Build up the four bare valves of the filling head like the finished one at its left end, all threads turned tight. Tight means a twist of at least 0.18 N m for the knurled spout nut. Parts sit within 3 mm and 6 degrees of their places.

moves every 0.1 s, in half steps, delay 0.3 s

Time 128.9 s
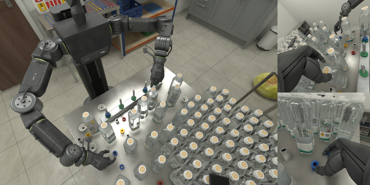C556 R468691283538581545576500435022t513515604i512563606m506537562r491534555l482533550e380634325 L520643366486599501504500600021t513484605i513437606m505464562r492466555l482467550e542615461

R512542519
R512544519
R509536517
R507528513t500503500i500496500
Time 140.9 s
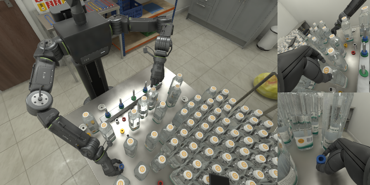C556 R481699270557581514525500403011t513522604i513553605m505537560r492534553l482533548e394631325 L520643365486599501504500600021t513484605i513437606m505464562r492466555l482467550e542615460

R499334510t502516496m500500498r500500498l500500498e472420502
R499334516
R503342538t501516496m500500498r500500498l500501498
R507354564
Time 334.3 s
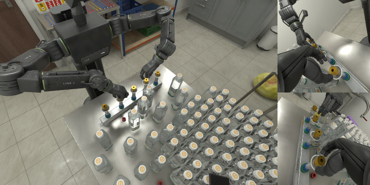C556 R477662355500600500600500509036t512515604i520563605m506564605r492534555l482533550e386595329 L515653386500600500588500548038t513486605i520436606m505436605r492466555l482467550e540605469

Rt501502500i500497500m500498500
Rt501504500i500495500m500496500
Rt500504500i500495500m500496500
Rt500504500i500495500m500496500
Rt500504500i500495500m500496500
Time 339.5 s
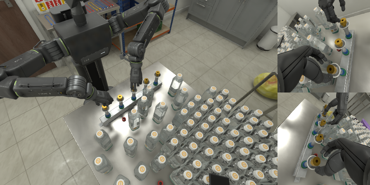C556 R457654338487599496594514532036t512515605i520564605m505563605r491534555l482533550e368601328 L496654370500599514501486599037t513485605i520436606m505436605r492466555l482467550e528581450

hold
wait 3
R498512504500452500500 L500512502500452500500e490496481
R498526504500402502500 L500526502500402500500e474484456
R498536504500362500500 L502536502500362500500e454474430
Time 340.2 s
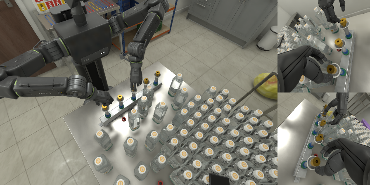C556 R457654339487599496594514532036t512515605i520564605m505563605r491534555l482533550e368601328 L496654370500599514501486599037t513485605i520436606m505436605r492466555l482467550e528581450

R498538502500348500500e583532483 L502538500498348498500e440472411
R496532504502344498500e596498494 L502532502498346496500e432476403
R496524504502352498500t500503500i500497500m500497500e599466506 L500522504498352496500t499497500i500504500m500502501e422478406
R498514504502390498500t500505500i500495500m500495500e579460511 L500512506500390496500t499495500i500506500m500504501e438484431
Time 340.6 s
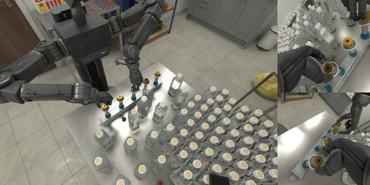C556 R457658339489599489566515573036t512515605i520564605m505563605r491534555l482533550e373605326 L496658370492599514453484587037t513485605i520436606m505436605r492466555l482467550e525579445

R500504504500434498500i500495500m500495500e551468510 L500504506500434498500t500495500i500506500m500505500e458490459
Rt500505500i500495500m500495500 L500500504500472498500t500495500i500507500m500506500
Rt500504500i500495500m500495500 Lt500495500i500507500m500506500
Rt500504500i500495500m500495500 Lt500495500i500507500m500505500
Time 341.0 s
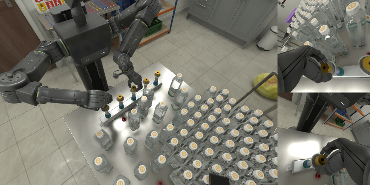C556 R457662339500599487503513599031t512517605i520561605m505561605r491534555l482533550e387603326 L496662370486599505408485535032t513483605i520439606m505437606r492466555l482467550e514575431

Rt500499500i500499500m500495500 Lt500499499i500503499m500501499
Rt501503499i500498499m500498499 L498500502500500500500t500494498i499504498m500503498
Rt501509498i499496499m500497498r500500499l501500499 Lt501488497i499506498m500505498r500500498l500500498
R498500500500526500500t501515496i499493498m500495497r500500497l501500498 L498500500500526500500t501485496i498508498m500507498
R500500500500572500500i499493498m500494497e458496500 L498500500500572500500r500500498
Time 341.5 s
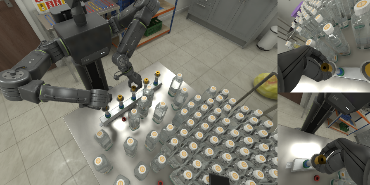C556 R457662339502599486490514599023t512520605i520557606m505555606r491534555l482533550e390601327 L496662370487599503404486524023t513479605i521446606m505443606r492466555l482467550e511574429

R500500500500616500500i499492498m500493498l501500498 L496500500500616500500r500500498l500500498
R502500500500642500500r500500498l500500498 L496500500500642502500r500500498e587546577
R502500500500654500500t503513497r500500498e419482511 L496500500500652502500r500500498l501500498
R502500498500656500500r500500498l500500498e425484512 L496500502498656500500
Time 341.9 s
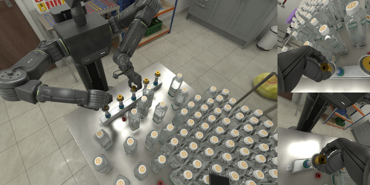C556 R457662339499599486511514598020t511523604i520556605m505555605r491534553l482533548e388601327 L496662370488599506411486543021t513478604i520446606m505444605r492466553l482467548e513574431

R500500498502656500500e433498510 L496500502498656500500r500500498l500500498
R498500500502656498500r500500498l500501498e451500508 L496500502498656500500
R498500500502656498500e472496506 L498500500498654502500
R498500500500656496500 L498500502498654502500r499499498l500499498
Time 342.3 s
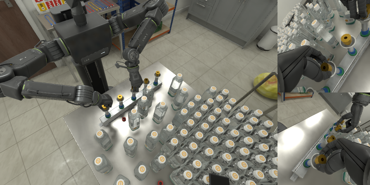C556 R457662338487599491581516557020t512523604i520556605m505555605r492534551l482533545e375598328 L496662370496599515473485595021t513478604i520446606m505444605r492466551l483467546e525581443

R498500500500656498500r500501498l500501499 L498500502498656502500
R498500500498656498500 L498500504498656504500
R498500500498658498500e583452511 L498500504500658504500t498487496i499509497m500505498r500499499l500499499e499570438
R498500500498658500500e602442520 L498500504500658504500e481540421
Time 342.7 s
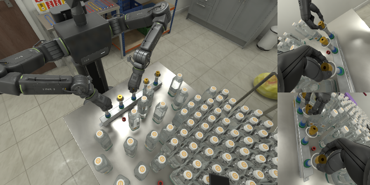C556 R457662338485599504596516475020t512523604i520556605m505555605r492534549l482534544e369597329 L496662370509599512555484582021t515478604i520446606m505445605r492465549l482466544e534593448

R498500500496630500500t501506499i499496499m500496499e596442524 L498500502500630504500t498493499i499505499m500502499e472508426
Rt500501500i500501500m500500501 Lt500501500i499500500m500501500r500501500l500501500
R500500502496508500500t500499500m500501500 L498498500502508502500t500501500i500499500m500499500
R500500502500438500500t501499500i500502500m500502500 L498500498502436500500t500502500i500499500m500499500e506480528
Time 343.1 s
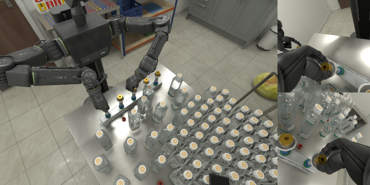C556 R457662338494599514543516411020t512523604i520556605m505555605r492535548l482535543e379590331 L496663370515599501598485511021t515478604i520445606m505445605r492464547l482465543e536606441

R500500504500386500500t501499500i500503500m500503500e420548479 L498500498502386498500t499502500i500498500m500498500
R500498504500358500500t501498500i500503500m500503500 L498498500502358500500t500503500i499498500m500497500
R498498504500348498500t500494499i500506500m500507499r500499503l500499502 L498496500500350500500t499506500i499492499m500493500r500500503l500500502e493422559
R500498504500346498500t501495500m500505499 L500496500498348502500t498504500i500493499
